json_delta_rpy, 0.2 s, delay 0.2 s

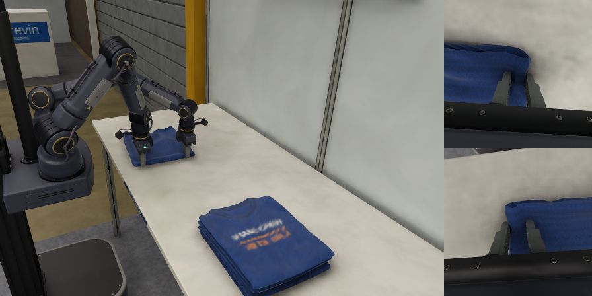R 373 -77 18, 1 13 -99, 5 99 13, 24. L 572 -89 18, 1 13 -99, -4 -99 -13, 21. Base. Camera 31 -1378 733, 44 78 -44, 88 -48 3

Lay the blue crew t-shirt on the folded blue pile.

{"right": {"position": {"x": 0.0, "y": 2.2, "z": 0.2}, "rotation": {"roll": -0.5, "pitch": 0.0, "yaw": 0.0}, "grip": 0.21}, "left": {"position": {"x": 0.3, "y": 1.6, "z": 0.2}, "rotation": {"roll": -0.6, "pitch": 0.1, "yaw": 0.0}, "grip": 0.15}}
